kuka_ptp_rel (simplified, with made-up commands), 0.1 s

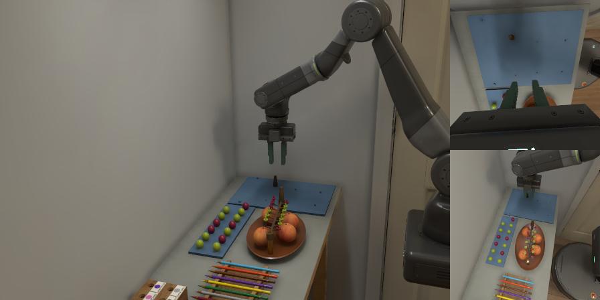R joints 12 42 78 0 60 75, 574 -174 145, 0 0 -100, -100 -6 0, 28. Torso joints 457. Camera 183 1209 703, 36 -87 -34, -93 -37 -5

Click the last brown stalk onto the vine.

PTP_REL {A1 1.71, A2 1.98, A3 -2.49, A4 -0.01, A5 0.43, A6 -1.39}
